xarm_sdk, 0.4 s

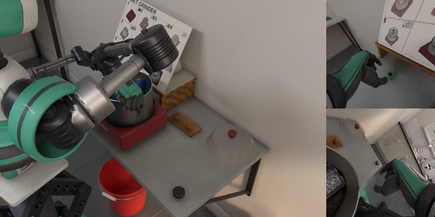R 369 -118 237, -21 -3 -98, 13 -99 1, 24, tips 15 20 124, 15 75 125, 6 43 74, -10 40 66, -22 39 60. L 624 272 93, 32 -29 -90, -67 -74 0, 27, tips 15 -18 125, 15 -76 125, 6 -43 74, -10 -40 66, -21 -39 59. Base. Camera -285 -747 1050, 60 45 -67, 60 -80 0
right.set_servo_cartesian([369.2, -117.8, 236.8, 179.7, 12.1, 7.7])
right.set_gripper_position(215)
right.move_thumb(15.1, 19.5, 124.2)
right.move_index(14.9, 74.6, 125.4)
right.move_middle(6.1, 43.0, 74.1)
right.move_ring(-10.0, 40.1, 66.0)
right.move_little(-21.5, 39.2, 59.7)
left.set_servo_cartesian([624.5, 271.8, 92.5, 180.0, -25.8, -42.0])
left.set_gripper_position(236)
left.move_thumb(15.1, -18.0, 124.5)
left.move_index(15.4, -75.8, 125.3)
left.move_middle(6.1, -43.5, 74.3)
left.move_ring(-9.6, -40.2, 66.1)
left.move_little(-20.9, -39.3, 59.2)
base.move(0.0, 0.0, 0.0)

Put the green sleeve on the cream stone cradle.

right.set_servo_cartesian([355.0, -208.7, 187.3, 176.4, 3.7, 21.9])
right.set_gripper_position(216)
right.move_thumb(15.3, 19.6, 124.2)
right.move_index(14.9, 74.7, 125.3)
right.move_middle(6.1, 43.1, 74.3)
right.move_ring(-10.0, 40.1, 66.1)
right.move_little(-20.8, 38.7, 58.9)
left.set_servo_cartesian([626.9, 269.3, 77.6, 179.7, -25.8, -39.8])
left.move_thumb(14.9, -17.9, 124.7)
left.move_index(15.3, -75.9, 125.3)
left.move_middle(6.0, -43.5, 74.4)
left.move_ring(-9.6, -40.2, 66.7)
left.move_little(-20.7, -39.3, 59.3)
